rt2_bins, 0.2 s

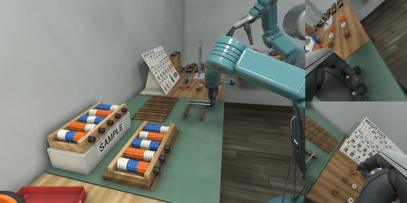R 440 -282 316, 0 0 -100, 100 0 0, 96, tips 15 -12 123, 21 106 124, 4 106 125. L 524 -97 32, -1 0 -100, -33 95 0, 19, tips 16 -23 124, 15 -71 125, 6 -43 74. Base. Camera 323 878 447, 46 -80 -37, -88 -47 -7

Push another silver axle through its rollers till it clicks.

0 128 128 128 128 128 128 0 128 128 128 128 128 128 128 128 128 128 129 127 128 128 128 204 128 128 128 128 128 128 128 128 128 128 128 128
